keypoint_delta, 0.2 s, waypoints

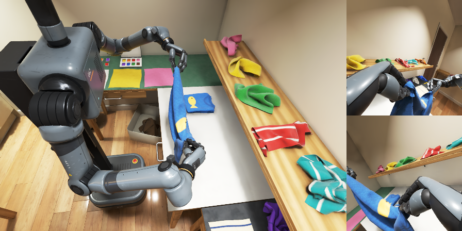R 92 594 351, -23 47 85, 95 -9 31, 0, tips 14 40 124, 24 49 125, 6 54 126, -13 48 121. L 42 460 661, -3 55 -83, -95 24 20, 0, tips 17 -37 124, 24 -51 125, 6 -51 126, -13 -48 121. Base. Camera 1721, 4 77 64, 100 -5 0

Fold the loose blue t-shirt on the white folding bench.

R499504499501501500502502500t509539479i498478489m500486493r500500500 L501490500499501501499500501t506460478i498523488m500515491r500500500 B500500500
